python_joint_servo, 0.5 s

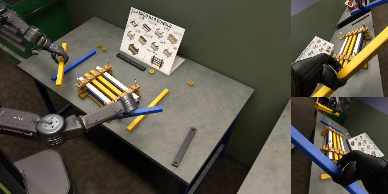R joints 88 47 -92 54 127 -74 -75, 610 -316 204, 0 0 -100, 27 96 0, 20, tips 12 23 104, 20 56 105, 5 56 105, -8 36 47, -19 35 43. L joints 93 64 -96 135 57 -65 59, 443 161 221, 0 0 -100, -94 35 0, 20, tips 13 -23 104, 19 -56 105, 6 -56 105, -8 -36 47, -18 -35 43. Torso joints 752. Base. Camera 370 -1056 1190, 28 60 -75, 89 -45 -2
right.servo_j([1.534, 0.823, -1.611, 0.934, 2.213, -1.283, -1.304])
right.gripper.move(0.020)
right.move_thumb(0.012, 0.023, 0.104)
right.move_index(0.020, 0.056, 0.105)
right.move_middle(0.005, 0.056, 0.105)
right.move_ring(-0.008, 0.036, 0.047)
right.move_little(-0.019, 0.035, 0.043)
left.servo_j([1.615, 1.113, -1.671, 2.358, 0.993, -1.132, 1.030])
left.gripper.move(0.020)
left.move_thumb(0.013, -0.023, 0.104)
left.move_index(0.019, -0.056, 0.105)
left.move_middle(0.006, -0.056, 0.105)
left.move_ring(-0.008, -0.036, 0.047)
left.move_little(-0.018, -0.035, 0.043)
torso.move(0.752)
base.move(0.000, 0.000, 0.000)

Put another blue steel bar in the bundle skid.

right.servo_j([1.536, 0.824, -1.611, 0.934, 2.213, -1.286, -1.304])
right.gripper.move(0.005)
right.move_thumb(0.013, 0.040, 0.099)
right.move_index(0.019, 0.048, 0.103)
right.move_middle(0.005, 0.048, 0.102)
right.move_ring(-0.008, 0.036, 0.046)
right.move_little(-0.018, 0.035, 0.043)
left.servo_j([1.671, 0.759, -1.715, 2.191, 0.919, -1.325, 1.405])
left.gripper.move(0.006)
left.move_thumb(0.013, -0.039, 0.099)
left.move_index(0.018, -0.047, 0.102)
left.move_middle(0.005, -0.050, 0.102)
left.move_ring(-0.008, -0.036, 0.046)
left.move_little(-0.018, -0.034, 0.043)
